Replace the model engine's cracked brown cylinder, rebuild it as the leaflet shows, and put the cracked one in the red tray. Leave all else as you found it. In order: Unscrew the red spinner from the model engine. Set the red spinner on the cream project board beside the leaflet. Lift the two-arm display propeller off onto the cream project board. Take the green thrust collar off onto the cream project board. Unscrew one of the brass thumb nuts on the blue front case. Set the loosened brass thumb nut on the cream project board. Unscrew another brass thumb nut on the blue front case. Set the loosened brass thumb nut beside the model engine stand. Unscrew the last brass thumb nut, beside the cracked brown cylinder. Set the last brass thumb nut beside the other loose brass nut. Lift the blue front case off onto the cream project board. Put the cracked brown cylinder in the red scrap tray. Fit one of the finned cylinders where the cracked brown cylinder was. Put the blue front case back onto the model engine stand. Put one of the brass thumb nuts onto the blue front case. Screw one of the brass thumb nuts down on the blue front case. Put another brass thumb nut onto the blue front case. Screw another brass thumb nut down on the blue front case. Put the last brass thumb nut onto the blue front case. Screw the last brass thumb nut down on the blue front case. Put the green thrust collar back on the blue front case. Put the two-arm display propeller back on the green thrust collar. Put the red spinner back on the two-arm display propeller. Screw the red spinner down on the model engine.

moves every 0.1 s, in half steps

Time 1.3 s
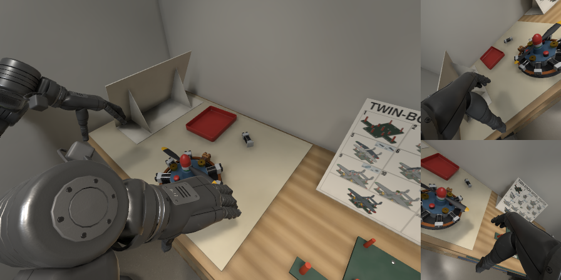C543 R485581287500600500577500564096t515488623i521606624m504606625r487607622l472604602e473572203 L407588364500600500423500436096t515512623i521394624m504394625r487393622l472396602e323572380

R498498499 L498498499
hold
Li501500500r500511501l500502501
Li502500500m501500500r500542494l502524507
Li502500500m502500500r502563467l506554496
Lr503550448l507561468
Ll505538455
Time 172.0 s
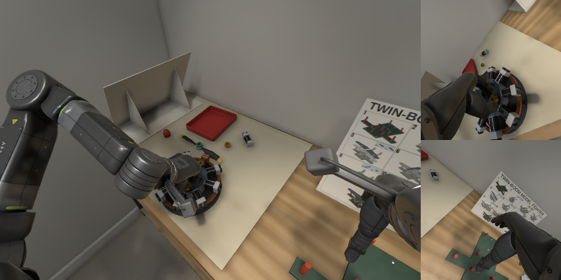C543 R553581284500600500566500575096t515488623i521606624m504606625r487607622l472604602e553572199 L472615328482597516435500424017t515469625i524439625m506437625r490459557l478459551e400548344

Lt502487497i499505499m500506498r500499499
L500496500t500495499i500502499m500502499r499500500
L500500500500502500500t499500500i500499500m500499500r500501501l500501501
L498502499500518500500t500501500m500498500e481502505
L496502499500540500500t500501499i500497500m500497500
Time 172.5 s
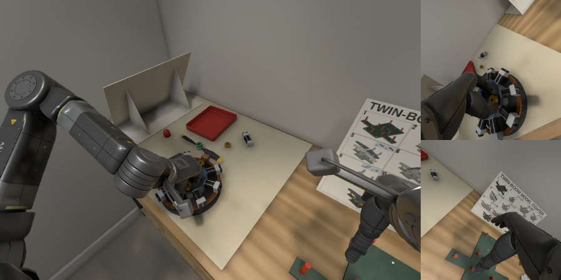C543 R553581284500600500567500575096t515488623i521606624m504606625r487607622l472604602e553572199 L472615328483597517429500429021t515472625i524438625m506436625r490459557l478459552e398549344

L494500498500570500500t500501499i500497500m500497500
L491500498499592502500t500503499i500494500m500496500r500500501l501500501e403546523
L491498498499602502500t499503500i500496500r500501504l501501504e400550518
L491498498498598503500t499502500l501501503e419546510
L496498499496594505500t499500500l501502503
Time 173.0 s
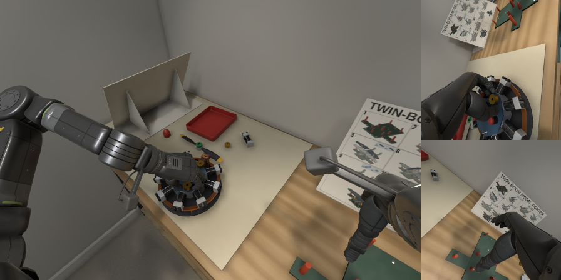C543 R552581284500600500566500575096t515488623i521606624m504606625r487607622l472604602e553572199 L471615328496597524400498492029t515476624i524432625m506432625r490460560l479460555e378558348

L496500499497590508500t500497500i500502500m500502500r500500506l500500505
L497500500498588506500t500494500i500505500m500505500
L497498500501588506500
L497498500501578506500t500495500i500505500m500505500
L497498498502564504500t500501500i500501500m500505500
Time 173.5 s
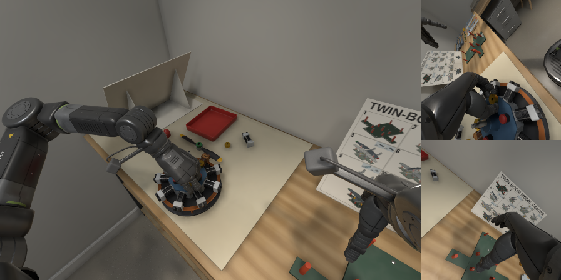C543 R553581284500600500567500575096t515488623i521606624m504606625r487607622l472604602e553572199 L471615328508597521425492566019t516471625i524437626m506437626r490460566l478461560e375567351

L498498499502528501500t500498499i499501499m500501499e509502502
L498498499500484500500t500492498i499503499m500502499r500500499l501500499
L498498499500446497500t500486496i499506498m500503498r500500497l501500497
L500498497499426494500t500485496i499507499m500506498
L501496498499416492500i499507498m500507497r500500497l501500497
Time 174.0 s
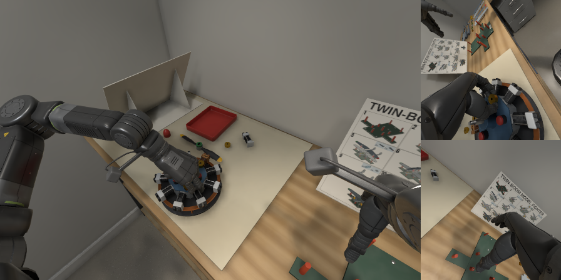C543 R552581284500600500566500575096t515488623i521606624m504606625r487607622l472604602e553572199 L471615328505597522412493548017t515469624i524437625m506437625r490460564l479460557e374565350

L502496497500412490500r500500497e507460488
L502496497502410491500r500500497l500500498
L504496498502406494500t502487496r500500497l500500498
L504494498502402494500
L504494501502396497500r500499497l500499498e597442480
